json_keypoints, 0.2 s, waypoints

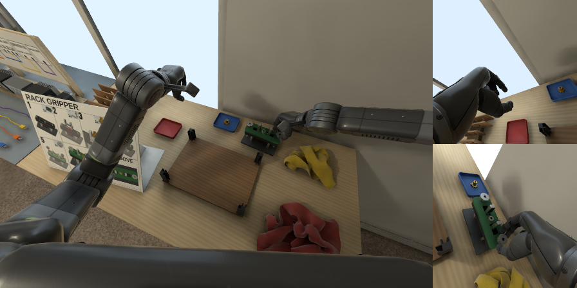R 479 -233 100, 0 0 -100, 97 24 0, 21, tips 16 29 124, 24 65 125, 6 65 125, -10 40 63, -21 39 57. L 522 129 258, 35 -7 -93, -93 11 -36, 13, tips 15 -27 124, 15 -66 125, 6 -44 74, -10 -40 66, -21 -39 60. Base. Head 2 55. Camera 69 1 624, 56 2 -83, 4 -100 0
{"right": {"points": [479.4, -232.8, 220.3, 458.9, -237.9, 100.4, 498.9, -227.9, 100.2], "thumb": [16.3, 28.7, 124.3], "index": [24.0, 65.3, 125.3], "middle": [6.3, 64.6, 125.4], "ring": [-9.8, 40.3, 63.2], "little": [-21.1, 39.0, 57.0]}, "left": {"points": [479.7, 136.6, 369.7, 506.6, 130.5, 251.7, 537.4, 126.8, 263.6], "thumb": [14.6, -26.7, 124.5], "index": [15.0, -66.1, 125.2], "middle": [6.2, -43.8, 74.2], "ring": [-9.9, -40.2, 65.9], "little": [-21.3, -38.9, 59.7]}, "base": [0.0, 0.0, 0.000], "head": [0.036, 0.961]}

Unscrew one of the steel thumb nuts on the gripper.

{"right": {"points": [479.6, -232.6, 220.0, 457.4, -229.8, 100.1, 500.9, -235.1, 99.9], "thumb": [16.1, 27.9, 124.2], "index": [23.9, 65.3, 125.3], "middle": [6.4, 65.1, 125.2], "ring": [-9.9, 40.3, 63.3], "little": [-20.6, 38.8, 56.7]}, "left": {"points": [479.6, 137.4, 369.2, 506.5, 131.2, 251.2, 537.3, 127.6, 263.1], "thumb": [14.6, -26.8, 124.5], "index": [14.6, -66.6, 125.2], "middle": [6.0, -43.9, 73.3], "little": [-21.0, -38.9, 59.8]}}
